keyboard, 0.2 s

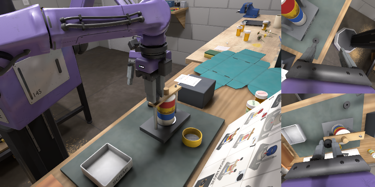R 23 298 457, 0 100 0, 66 0 75, 26. L -26 363 648, -16 91 -38, -92 0 38, 75. Base. Camera 457, -3 54 84, 100 6 0

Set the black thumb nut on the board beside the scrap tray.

R> a2 r8 s1 x8
